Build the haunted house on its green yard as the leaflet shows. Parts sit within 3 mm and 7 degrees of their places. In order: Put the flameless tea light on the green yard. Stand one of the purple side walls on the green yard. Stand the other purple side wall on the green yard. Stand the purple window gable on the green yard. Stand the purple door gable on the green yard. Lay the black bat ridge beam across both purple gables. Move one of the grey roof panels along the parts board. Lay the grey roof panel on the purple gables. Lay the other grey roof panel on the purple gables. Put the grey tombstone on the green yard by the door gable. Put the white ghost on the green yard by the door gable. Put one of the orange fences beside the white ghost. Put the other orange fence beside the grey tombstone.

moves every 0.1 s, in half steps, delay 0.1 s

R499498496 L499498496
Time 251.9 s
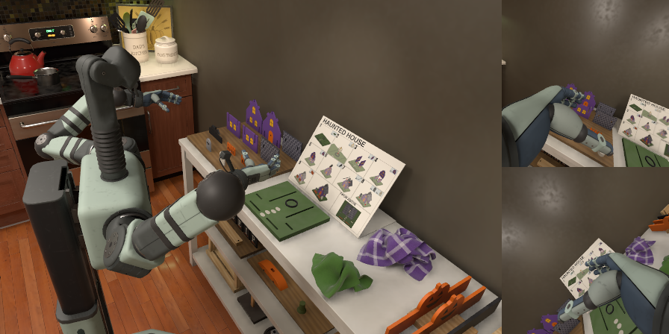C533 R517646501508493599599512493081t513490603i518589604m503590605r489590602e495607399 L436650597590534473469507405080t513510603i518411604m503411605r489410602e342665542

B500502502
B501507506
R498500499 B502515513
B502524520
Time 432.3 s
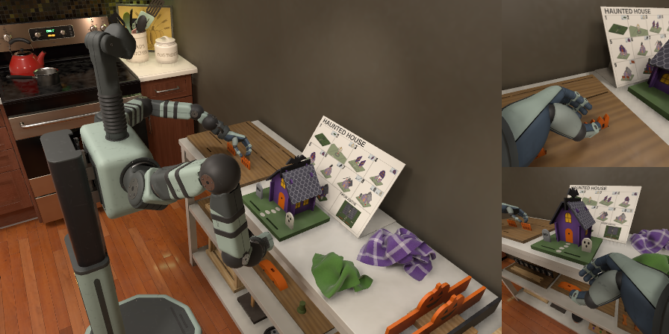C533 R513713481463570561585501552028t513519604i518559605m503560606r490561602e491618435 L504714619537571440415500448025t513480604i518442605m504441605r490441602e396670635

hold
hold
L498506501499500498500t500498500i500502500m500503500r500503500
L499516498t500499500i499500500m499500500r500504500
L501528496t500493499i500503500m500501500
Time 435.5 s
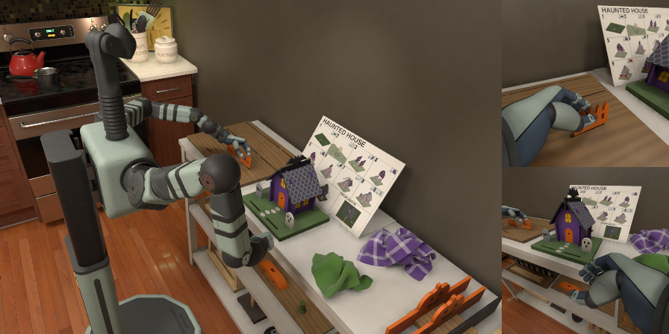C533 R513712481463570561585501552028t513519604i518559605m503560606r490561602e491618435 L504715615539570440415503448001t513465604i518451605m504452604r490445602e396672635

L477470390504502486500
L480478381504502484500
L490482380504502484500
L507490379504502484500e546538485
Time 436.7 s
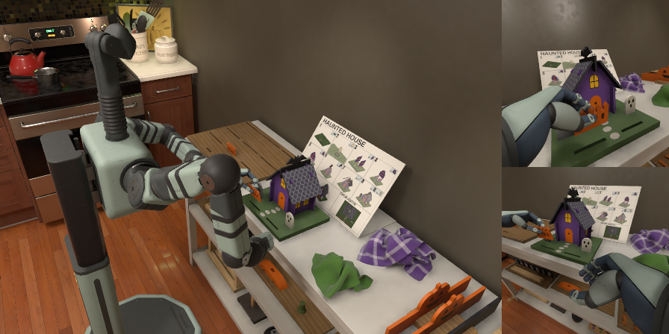C533 R513713481463570561585501552028t513519604i518559605m503560606r490561602e491618435 L514709543558560445419535452001t513465604i518451605m504452603r490445602e424694615

L547510411502500487500e562516413
L534514432501500489500e544512429
L521518457502500491500e525510449
L509518481
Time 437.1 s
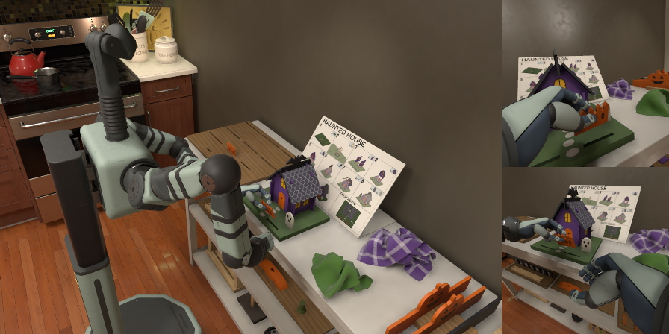C533 R513713481463570561585501552028t513519604i518559605m503560606r490561602e491618435 L525712524563556447422543454001t513465604i518451605m504452603r490445602e438698597

L501514496
L498508501
hold
L498498501
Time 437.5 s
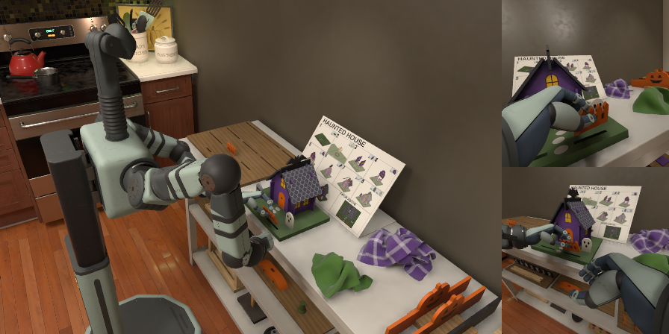C533 R513713481463570561585501552028t513519604i518559605m503560606r490561602e491618435 L527716522564556447423545454001t513465604i518451605m504452603r490445602e439699594

hold
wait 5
L497498503
hold
L496498501
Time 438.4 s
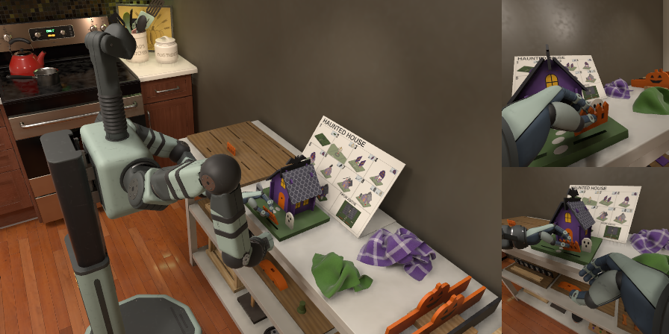C533 R513713481463570561585501552028t513519604i518559605m503560606r490561602e491618435 L527716522564556447423545454001t513465604i518451605m504452603r490445602e439699594

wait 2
L496500501
L496504501501502496500
L496508501502504493500
L497510503504504491500
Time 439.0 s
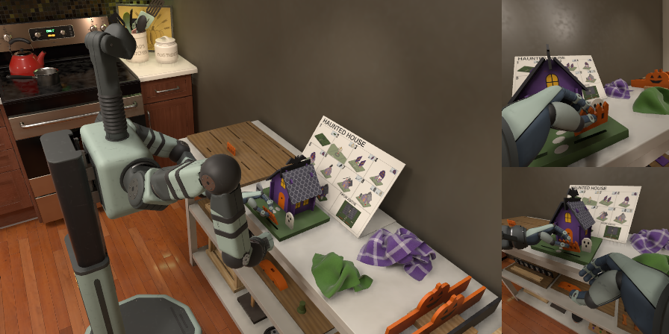C533 R513713481463570561585501552028t513519604i518559605m503560606r490561602e491618435 L527716522564555447423545455001t513465604i518451605m504452603r490445602e439699594

L495510504504504491500
L494508502504504491500
L494508502502502493500
L496508501501502496500
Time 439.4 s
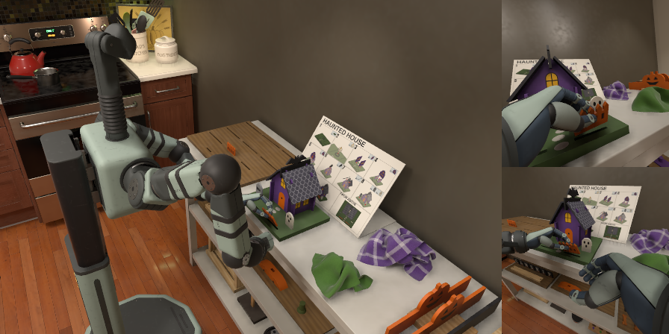C533 R513713481463570561585501552028t513519604i518559605m503560606r490561602e491618435 L526718523566552446425551458001t513465604i518451605m504452603r490445602e438699594

L496506499
L494504500
L494502500
L491502498
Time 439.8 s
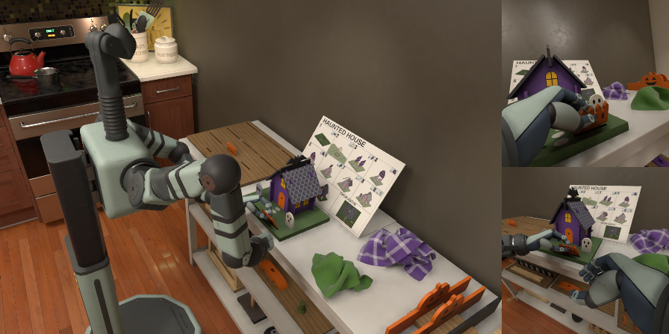C533 R513713481463570561585501552028t513519604i518559605m503560606r490561602e491618435 L526720523566551446426553459001t513465604i518451605m504452603r490445602e438700594

L491502498
L494502500497500505500
L499500502493500512500
L502496506488500518500
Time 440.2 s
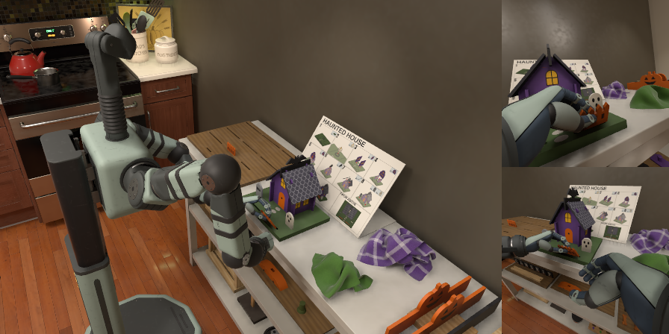C533 R513713481463570561585501552028t513519604i518559605m503560606r490561602e491618435 L525720522566552445425552459001t513465604i518451605m504451604r490445602e438700594

L505496509486500523500e494498514
L507496510485500527500
L508496512485500527500
L508496512485500527500
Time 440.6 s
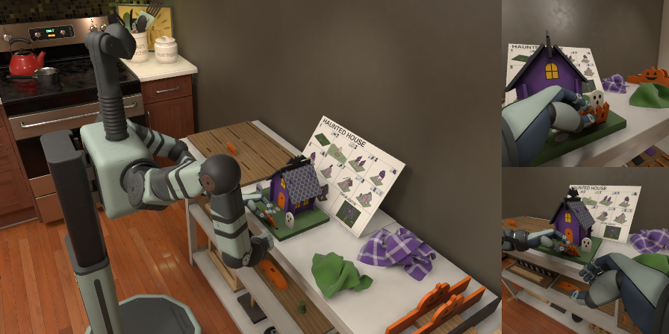C533 R513713481463570561585501552028t513519604i518559605m503560606r490561602e491618435 L526720523557556440418535454001t513465604i518451605m504451604r490445602e437700597

L507498510487500527500
L507498509495498524500
L505500503506500519500
L504502499511500516500
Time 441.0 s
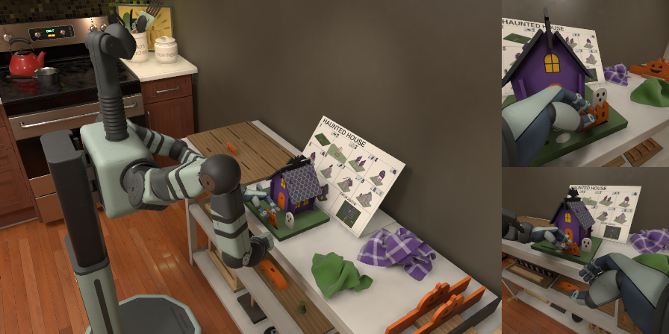C533 R513713481463570561585501552028t513519604i518559605m503560606r490561602e491618435 L528720525547560435414515452001t514465604i518451605m504451604r490445602e437699597

L501504498510500514500
L501506498509500508500
L499508498
L498508499
